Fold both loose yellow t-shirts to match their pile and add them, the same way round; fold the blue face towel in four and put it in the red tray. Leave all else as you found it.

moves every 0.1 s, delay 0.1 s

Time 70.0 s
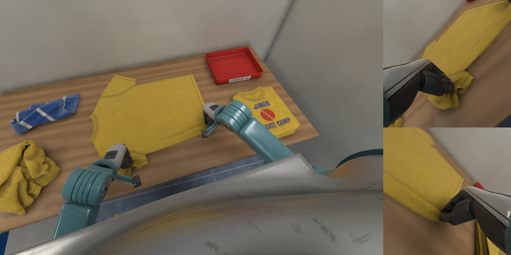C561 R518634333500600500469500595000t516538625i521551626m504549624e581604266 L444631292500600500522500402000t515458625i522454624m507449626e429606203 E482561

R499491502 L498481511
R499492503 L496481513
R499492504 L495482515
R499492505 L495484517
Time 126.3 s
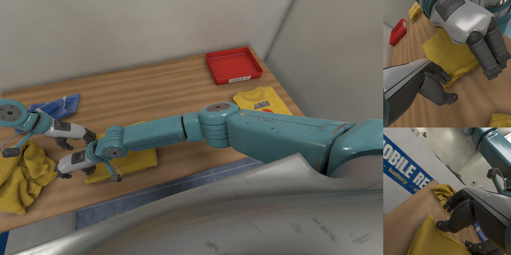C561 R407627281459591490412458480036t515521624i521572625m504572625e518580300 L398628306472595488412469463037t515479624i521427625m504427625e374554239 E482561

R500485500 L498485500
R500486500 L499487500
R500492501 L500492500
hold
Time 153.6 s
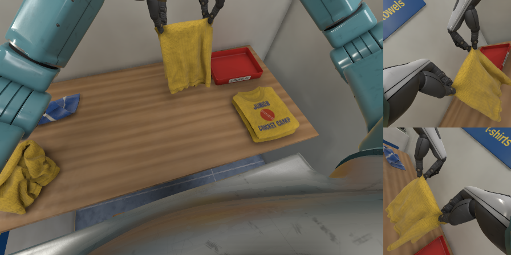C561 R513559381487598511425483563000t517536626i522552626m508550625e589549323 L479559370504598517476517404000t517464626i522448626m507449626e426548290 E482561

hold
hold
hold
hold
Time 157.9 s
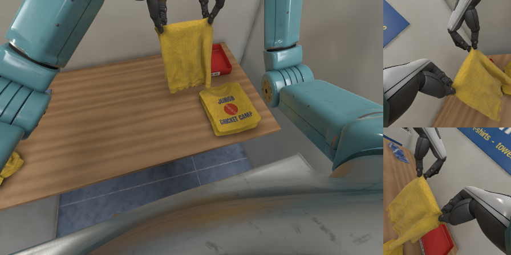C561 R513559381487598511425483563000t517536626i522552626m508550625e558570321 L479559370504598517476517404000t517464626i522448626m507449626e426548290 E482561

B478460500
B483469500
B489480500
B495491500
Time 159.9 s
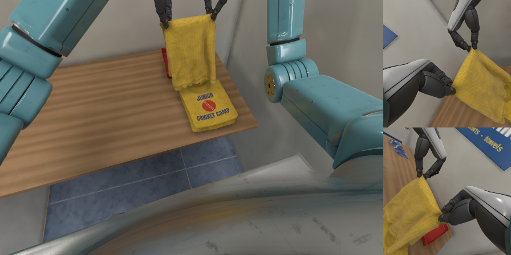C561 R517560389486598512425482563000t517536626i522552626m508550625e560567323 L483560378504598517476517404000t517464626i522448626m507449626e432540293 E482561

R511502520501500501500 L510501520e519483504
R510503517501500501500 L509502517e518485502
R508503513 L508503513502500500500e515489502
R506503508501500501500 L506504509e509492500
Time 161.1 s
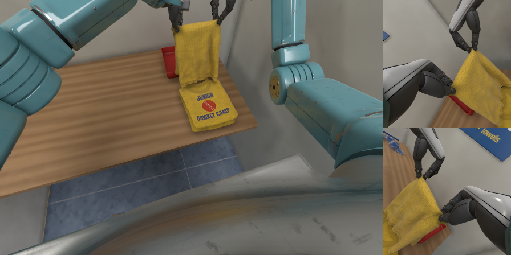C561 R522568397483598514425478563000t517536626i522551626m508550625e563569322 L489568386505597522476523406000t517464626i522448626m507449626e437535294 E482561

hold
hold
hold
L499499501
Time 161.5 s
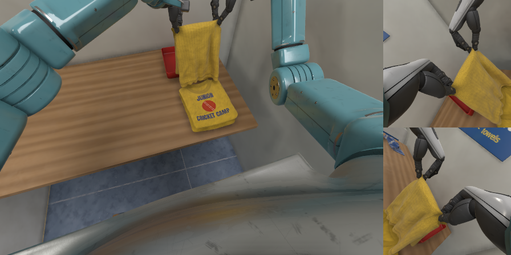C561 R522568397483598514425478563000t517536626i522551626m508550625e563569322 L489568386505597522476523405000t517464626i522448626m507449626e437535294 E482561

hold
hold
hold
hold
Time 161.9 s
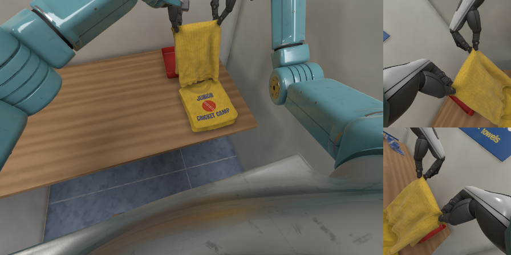C561 R522568397483598514425478563000t517536626i522551626m508550625e563569322 L489568386505597522476523405000t517464626i522448626m507449626e438535294 E482561

hold
hold
R502501494501500501500 L501501494
R504502488 L503502488501500500500e484498498
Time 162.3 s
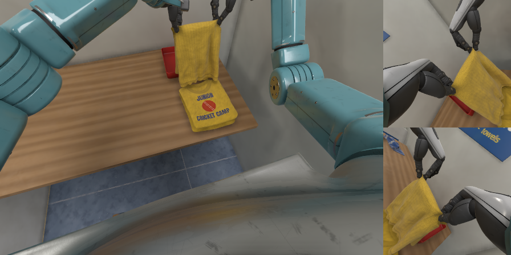C561 R523568396482597515425477563000t517536626i522551626m508550625e563570321 L489568385505597522476523405000t517464626i522448626m507449626e437535293 E482561

R505503484501500501500 L504503484502500499500e480496498
R506503483501500501500 L505503482502500499500e481494497
R507504481502500502500 L506504480502500499500e483497497
R507505480 L507505479502500499500
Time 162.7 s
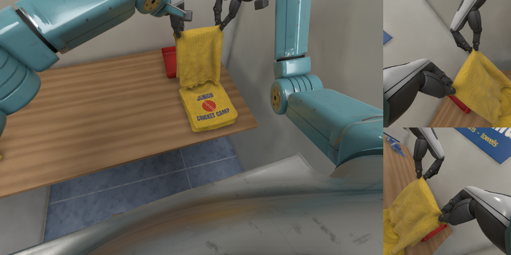C561 R525570389481597517426474562000t517536626i522551626m508550625e566577317 L491570378506597525477526406000t517464626i522448626m507449626e429534292 E482561

R507506480501500502500 L507506479502500499500
R507506480501500502500 L506506479502500500500
R507507479502500503500 L506507479502501500500
R507507480 L506508480503501499500
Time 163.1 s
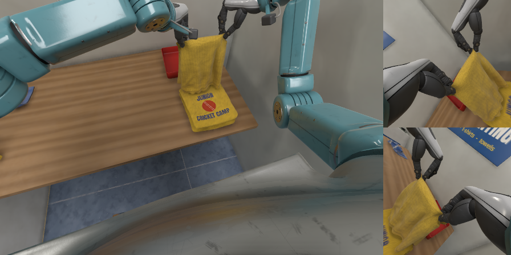C561 R527572381478596519427471562000t517536626i522551626m508550625e569582312 L494572370507596528477529407000t517464626i522448626m507449626e425535292 E482561

R507507482501499502500 L506508481503500499500
R506507483501499502500 L505507483
R505507485502500502500 L505507485502500500500e496503499
R504506487 L504506487502500499500
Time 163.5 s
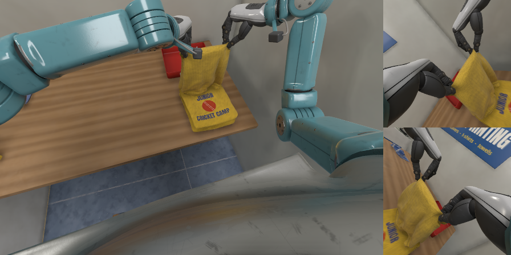C561 R530575373475594522428467561000t517536626i522551626m508550625e572590303 L496575362508594532477533409000t517464626i522448626m507449626e421539290 E482561

R503503493500500501500 L502503492
R501501498
hold
hold
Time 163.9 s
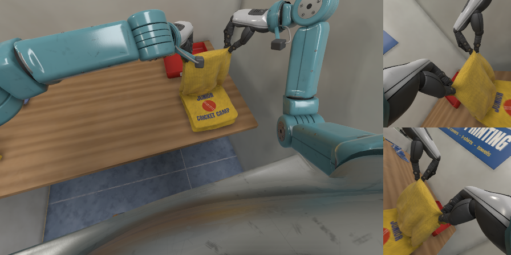C561 R531576371474594522428466561000t517536626i522551626m508550625e573591301 L497576360509594533477534409000t517464626i522448626m507449626e420540290 E482561

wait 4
R499500500
hold
R500500500
hold
hold
hold
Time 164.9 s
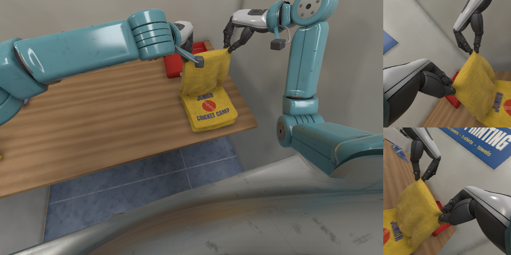C561 R531576371474594522428466561000t517536626i522551626m508551625e573591301 L497576360509594533477534409000t517464626i522448626m507449626e420540290 E482561

hold
R502503495501500501500 L501504495501500500500
R504506489502500502500 L503507489502500500500
R505508486502500502500e500513482 L504509485503500500500
R506510485502500502500 L505510484504500499500
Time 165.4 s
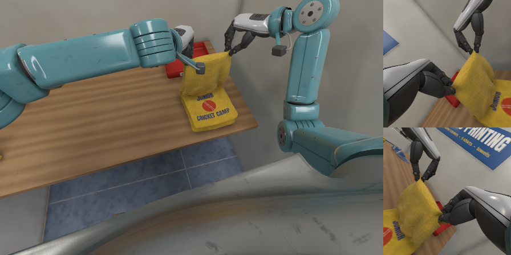C561 R532578367472593524429463560000t517536626i522551626m508551625e573594297 L498578356509593536477537410000t517464626i522448626m507449626e419542289 E482561

R506512484502500503500 L505512483504500499500
R506513482502500503500 L505514482503500499500
R506514482503500503500 L505514482504500499500
R506516483503500503500 L505516482504500499500e499513497
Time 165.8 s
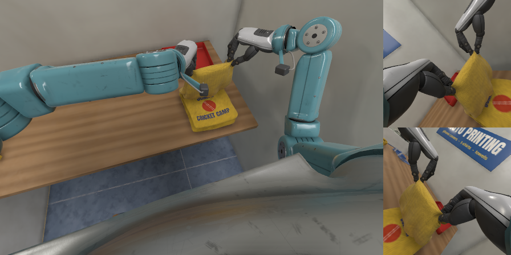C561 R534583360468591527431458559000t517536626i522551626m508550625e574600286 L500583349510591541478542412000t517463626i522448626m507449626e418548288 E482561

R506516483503500503500 L505517483504500499500
R506517484502500503500 L505516484504500499500
R505517485502499503500 L505517484504500499500
R505517486502499503500 L504517485503500499500
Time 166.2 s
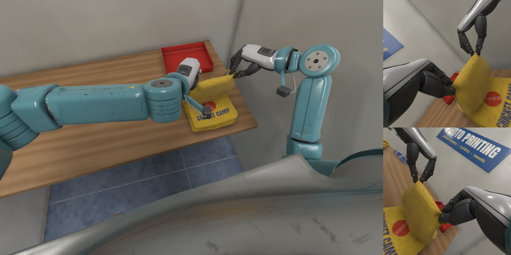C561 R536590354464588531433453557000t517536626i522551626m508550625e574605273 L502590342512588546479548415000t517463626i522448626m507449626e419555286 E482561

R505517486502500503500e502505470 L504517487503500499500
R505516488502500503500e508502471 L504517488503500500500
R504514490502500503500e509500475 L504515489503500500500
R503512492502500502500e509499479 L503512491503500499500
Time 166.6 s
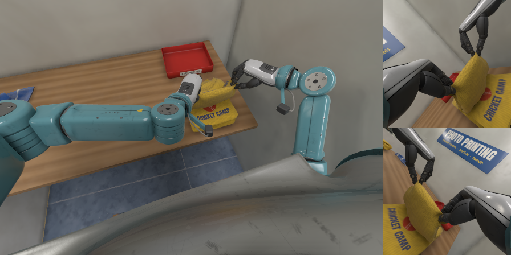C561 R538597349460585533435448555000t517536626i522551626m508550625e576606261 L504597338512586550479552417000t517463626i522448626m507449626e420561284 E482561

R501508495e506499488 L501507495
L499503498
hold
hold
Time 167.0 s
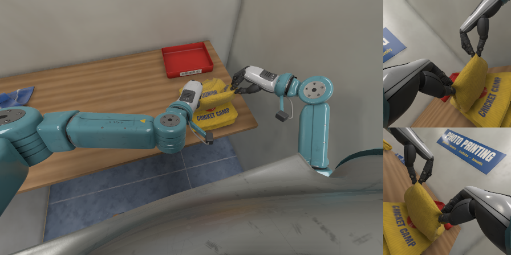C561 R538599347460585534435447555000t517536626i522551626m508550625e578606258 L504599336513585552480553418000t517463626i522448626m507449626e420563284 E482561

R502504497500500501500 L501504497
R503509494501500501500 L502509494501500500500
R503513492501500502500e506499482 L503512492502500500500
R503514491502500502500e512496480 L502514491503500499500
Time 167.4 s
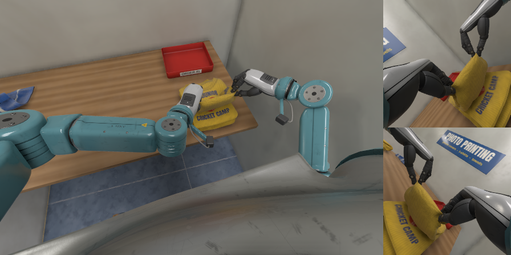C561 R539601346459584535436446554000t517536626i522551626m508550625e578606256 L505601335513584552480554418000t517463626i522448626m507449626e420565283 E482561

R504515490502500502500e509496479 L503516490503500499500
R503516490502500502500e508495480 L503517490503500499500e503510495
R503518491502500502500e510494481 L503517491
R503518491502500502500e506495483 L502518491502500500500
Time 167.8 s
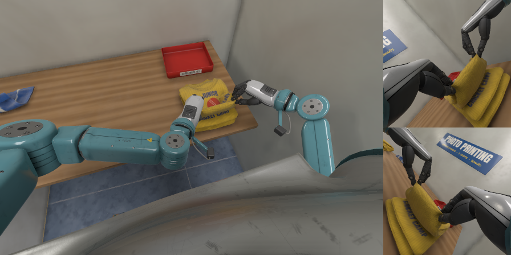C561 R540609341456582537438442553000t517536626i522551626m508550625e583604245 L506609330514582556480558421000t517463626i522448626m507449626e422570281 E482561

R503518492502500502500 L502519491503500500500
R503518492502500503500e502496486 L502518492504500499500
R503518493502500503500e507495488 L502517493504500499500
R503517494502500502500e505496490 L502516494503500499500
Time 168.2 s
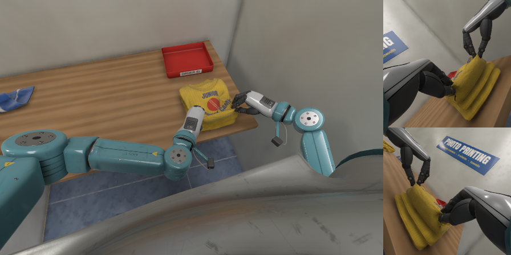C561 R541616338453579540440438551000t517536626i522551626m508550625e584602239 L507616327515579560481562424000t517463626i522448626m507449626e424576277 E482561

R502515495502500502500e502497493 L501515495503500499500
R501512496501500502500e501498495 L501513496
R501508498e501499497 L500508497
Re501499499 L500503499
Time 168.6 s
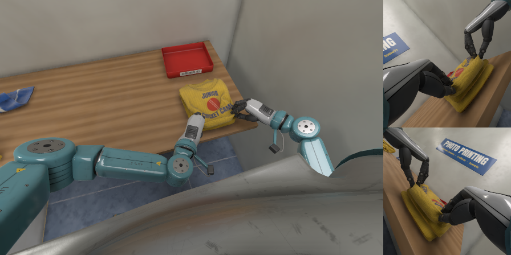C561 R542621336451577541442436550000t517536626i522551626m508550625e585601236 L508621325515577562482564425000t517463626i522448626m507449626e425579275 E482561

hold
R500500500
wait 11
Ri496474486
Rt502535483i497479490m497491495 Lt503466484i497523489m498509494
Rt500513494i499497497m496505499 L500500500t500487494i499504497m498495498
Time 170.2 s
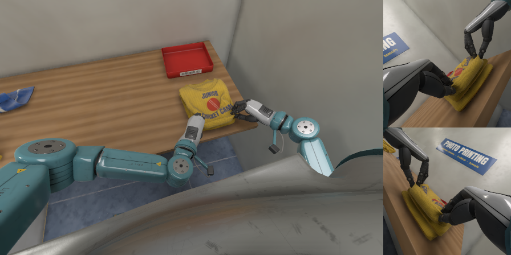C561 R542622337451577541441436550000t517536626i522551626m508551625e585601236 L508622325515577562482564425000t517463626i522448626m507449626e425579275 E482561

Rt498489499i499518500m498519501 Lt499511499i500483500m498484500
Rt498481499i499522500m499521500 Lt499519499i500478499m500481500
Rt499478500i499522499m498521500 Lt499523500i499478498m500482500
Rt500488500i500512499m498510500 Lt500513500i499488499m500489500
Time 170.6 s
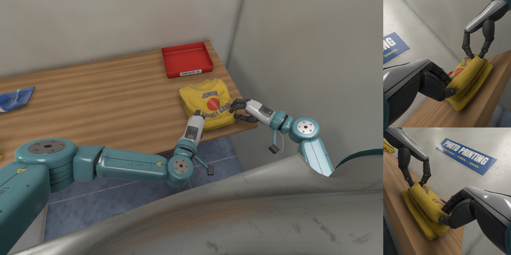C561 R542622337451577541441436550029t515525625i521569626m506569625e585601236 L508622325515577562482564425028t515475624i522431626m504432625e425579275 E482561

Rt500497500i500504500 Lt500504500i500497500
Ri500499500m500499500 Lt500499500m500499500
Li500502500
Li500501500
hold
R500499500 L500499500
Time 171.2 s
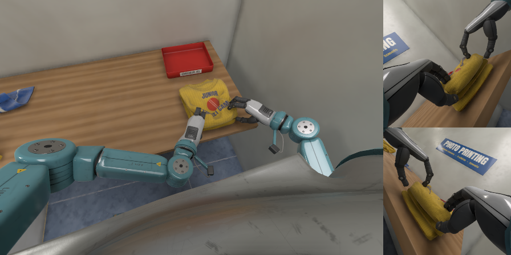C561 R542622337451577541441436550042t515518625i521575625m504575625e585601236 L508622325515577562482564425042t515482624i521425625m504425625e425579275 E482561

hold
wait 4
R500499500 L500499500
hold
hold
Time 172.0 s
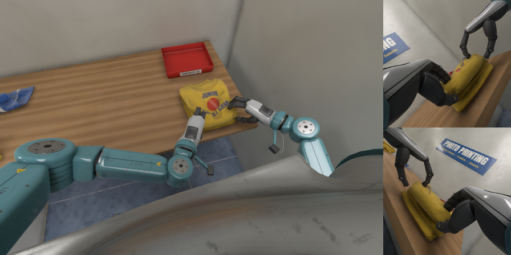C561 R542621337451577541441436550041t515518625i521575625m504575625e585601236 L508621325515577562482564425042t515482624i521425625m504425625e425579275 E482561

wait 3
R500499500 L500499500
hold
hold
R500499499 L500499499
R503492496498501498500 L499492495497501501500
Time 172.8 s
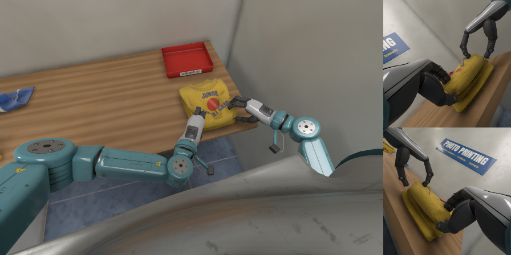C561 R542621337451577541441436550041t515518625i521575625m504575625e585601236 L508621325515577562482564425042t515482624i521425625m504425625e425579275 E482561

R505484493496503495500 L498484491494500502500
R504479495493505493500 L495479492491500502500
R502478500491507492500 L493478496488500503500e490482510
R499478506490508491500 L490477502487500503500e489476512
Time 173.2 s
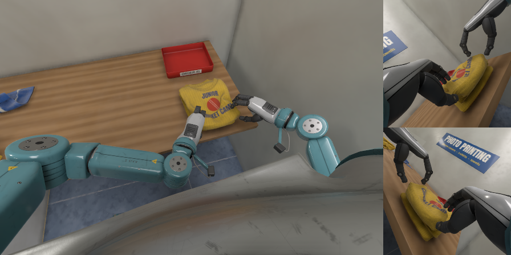C561 R544614335459583538440445557041t515518625i521575625m504575625e590598236 L506614322514583554480556419042t515482624i521425625m504425625e421574278 E482561

R497478511489510491500 L488478506486500504500
R495479517489511491500 L487479510486500504500
R494481521490511491500 L486481514487500503500
R493484525491510492500 L486485518488500503500
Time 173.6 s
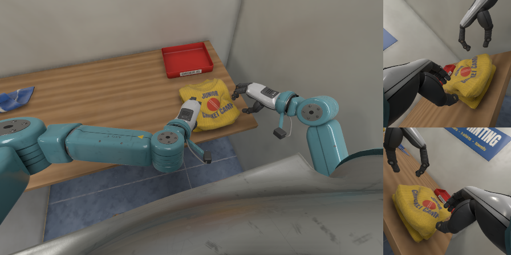C561 R543606340476593529443463573041t515518625i521575625m504575625e589602251 L501606325509593536477537410042t515482624i521425625m504425625e417564282 E482561

R492487524492508494500 L487488518490500502500
R495493515495505496500 L491493512494500501500
hold
R500499500
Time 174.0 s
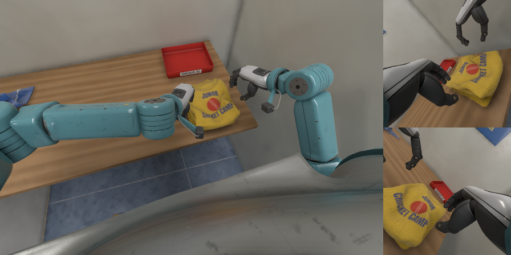C561 R541602347486597521448474581041t515518625i521575625m504575625e587602265 L497602330507597525476526406042t515482624i521425625m504425625e414559283 E482561

hold
R500500500
hold
hold
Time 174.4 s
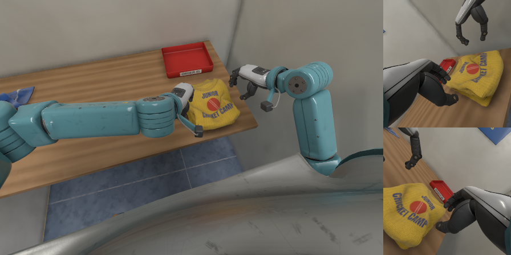C561 R541602347486597521448475581041t515518625i521575625m504575625e587602265 L496602330506597525476526406042t515482624i521425625m504425625e414559283 E482561

hold
L501501500
hold
hold
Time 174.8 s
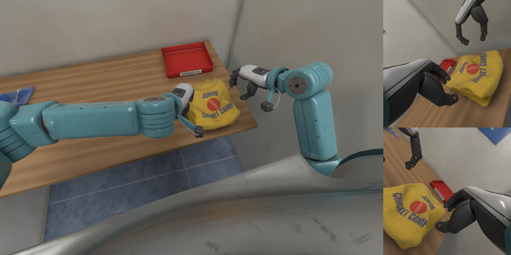C561 R541602347486597522448474581041t515518625i521575625m504575625e587602265 L497602330506597525476526406042t515482624i521425625m504425625e414559283 E482561

hold
Lt504498501i500496500m500499500
Lt529484498i501480499m500487503
Lt549462486i503459492m500462501
Lt547444468i505445478m500441490
Lt519436456i504455475m500445481
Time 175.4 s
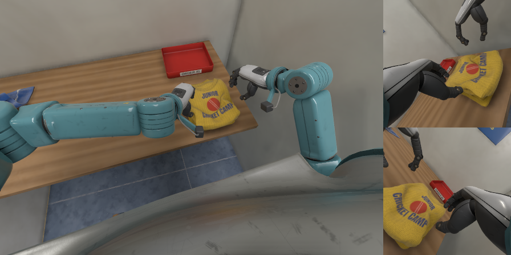C561 R541602347486597522448474581041t515518625i521575625m504575625e587602265 L497602330506597525476526406047t556458619i523394622m504398629e414559283 E482561

Lt492448462i502477484m500462477
Lt485469477i501491492m500482485
Lt489488492i501495495m500491491
Lt494497500
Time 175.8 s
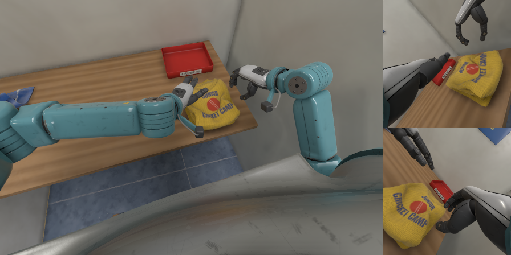C561 R541602347486597522448474581041t515518625i521575625m504575625e587602265 L497602330506597525476526406029t562399575i526360601m504351606e414559283 E482561

Rt504502500i501504500m500501501 Lt497499501
Rt529517498i501520499m500513503 Lt500500501
Rt549538485i503541493m500539501
Rt547557468i505556478m500559489
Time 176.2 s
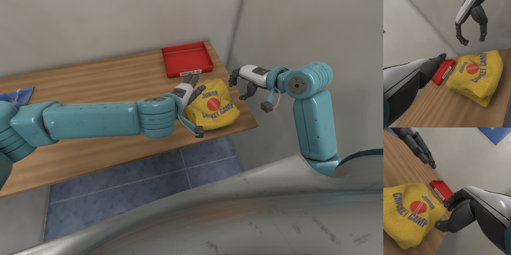C561 R541602347486597522448474581044t533527625i522588625m504583628e587602265 L497602330506597525476526406030t557397574i527356597m504347602e414559283 E482561

Rt519564456i504545475m500559476
Rt489552462i502523483m501537478 Lt498499500
Rt488527479i501507493m501517486
Rt489512491i501505495m500507493
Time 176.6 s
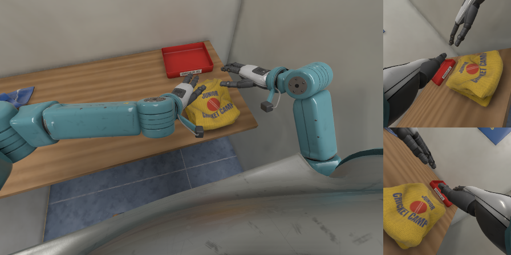C561 R541602347486597522448474581032t563597578i526639602m504649607e587602265 L497602330506597525476526406030t557397575i527356597m504347602e414559283 E482561

Rt495504497 Lt501500500
R499504501501500501500t496503499 L501504502501498500500t501500500
R497511504503501502500t498501501i500500499 L503510506503495500500t501500500e510506502
R496518506504501502500 L505517511505492500500e516512502
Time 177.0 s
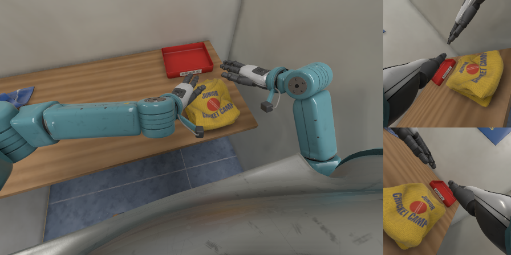C561 R541603347485596523448473581029t556604574i527644597m504653602e586603263 L497603331506596526478527406030t557397575i527356597m504347602e416560284 E482561

R495521507505502503500 L507521514506490500500e520517500
R494523508506502504500i500499500 L508524515507489500500e524520499
R493525508507502504500i500499500 L508525515508489500500t498499500e526520498
R494526508506502503500i500503496 L508526515507489499500e527520496
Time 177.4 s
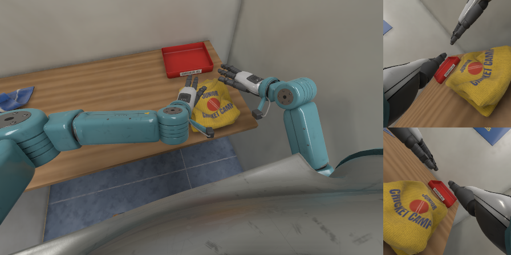C561 R538611351481593530452465580027t556604574i526639602m504653602e581605256 L500612337502594535492535407030t558397574i527356597m504347602e426568283 E482561

R494525508506502503500 L508524515507489499500e528521493
R495522507506502503500 L508522514507490500500t501500500e528524490
R495520506505502503500 L507520512506491500500e526524487
R496514504504502503500 L504514509505493500500e519518489
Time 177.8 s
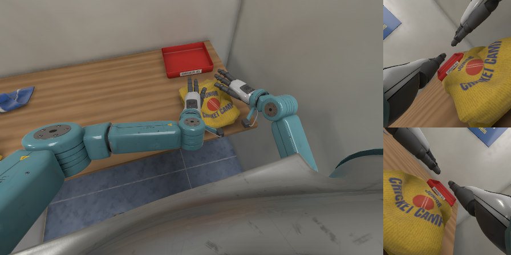C561 R536620354479590538455457578028t556604574i526640601m504653602e578606252 L503620343497590543505543410030t556396574i527356597m504347602e435575281 E482561

R498506502 Lt499500500
Lt498499500
L500500500
Lt499500500
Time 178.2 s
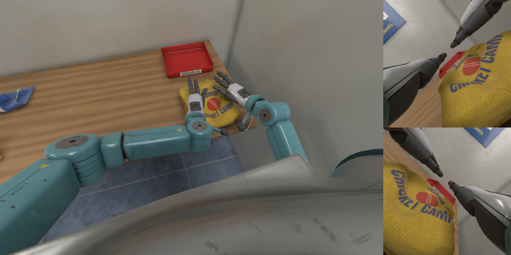C561 R535624355477588541458453577028t556604574i526640601m504653602e577606250 L504624345494588547511547413030t557397574i527356597m504347602e440579278 E482561

R500502500 L500503500
R500507500 L500507500t499500500e501506495
R500511500 L500511500t500499500e503511491
R500513500 L500513500e504514489
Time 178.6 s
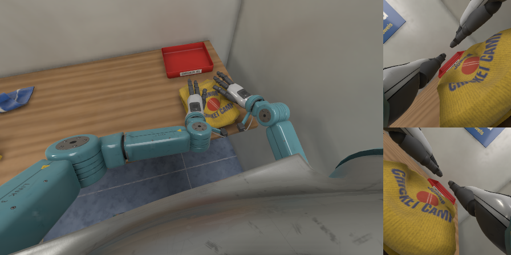C561 R535626355477588541458453577028t556604574i526640601m504653602e577606250 L504626345494588547511547412030t556396574i527356597m504347602e441582276 E482561

R500515500 L500514500e504514487
R500516500 L500515500t501500500e505514486
R500515500 L500516500e506513487
R500515500 L500516499e505510490
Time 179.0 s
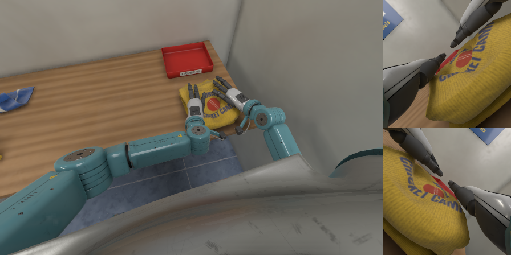C561 R535632355477588541458453577028t556604574i526640601m504653602e578606249 L503632345494588547511547412030t557396574i527356597m504347602e443587271 E482561

R500514500 L500514500t497499500e505507493
R500513500 L501512500t496499500
R500509499 L500509500t497499500
R500504500 Lt502501500
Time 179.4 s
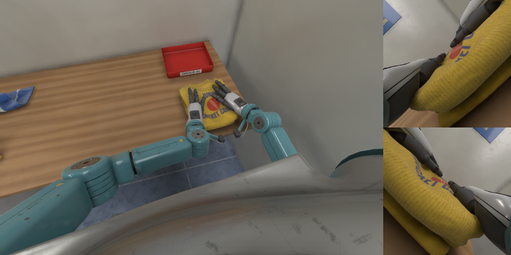C561 R535638355477588541458453577028t556604574i526640601m504653602e578605249 L504638345494588547510547412029t554395574i527356597m504347602e445589269 E482561

R500501500 Lt502501500
L500500500t502501500
hold
hold
hold
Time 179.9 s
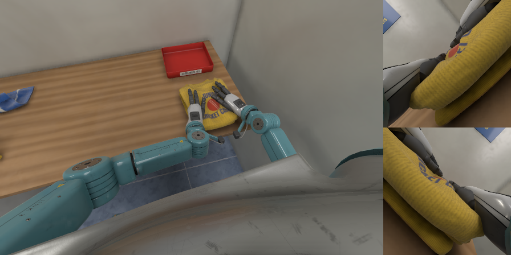C561 R535638355477588541458453577028t556604574i526640601m504653602e578605249 L504638345494588547511547412030t556396574i527356597m504347602e445589268 E482561

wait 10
Lt499500501
Rt499500499
Lt498500500
Lt498499500
Rt501500500 Lt498499500
Rt500500501 Lt498499500
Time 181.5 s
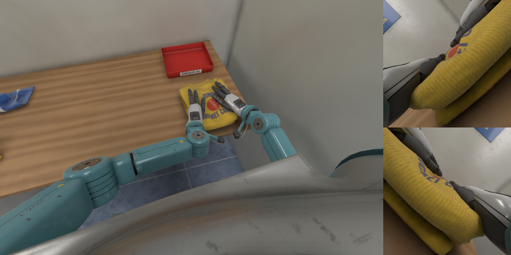C561 R535638355477588541458453577028t554604574i526640601m504653602e578605249 L504638345494588547510547412030t554396575i527356597m504347602e445589268 E482561

hold
Rt500500501
Rt501500500
hold
Lt500500499
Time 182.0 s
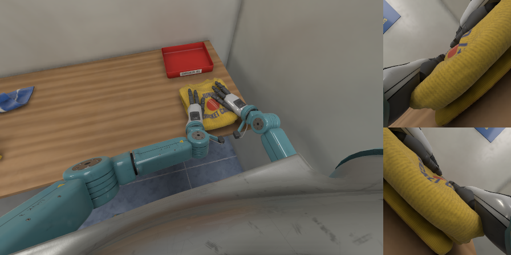C561 R535638355477588541458453577028t556604575i526640601m504653602e578605249 L504638345494588547510547412029t552395575i527356597m504347602e445589269 E482561

hold
Rt501500500
hold
Rt499500500 Lt498499500
Rt497501500
Lt498500500
Rt499500500 Lt500501500
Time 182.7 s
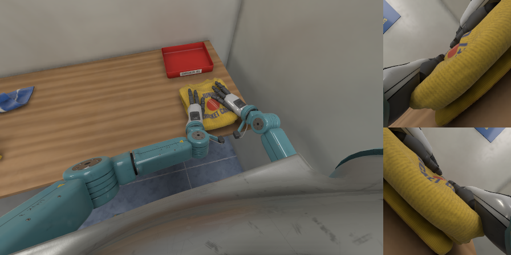C561 R535638355477588541458453577028t555604574i526640601m504653602e578605249 L504638345494588547510547412028t551394574i527356597m504347602e445589269 E482561

hold
Lt499500501
R500501500t501500500 L500501500t498499501
R500502500499500499500 L500502500499500500500
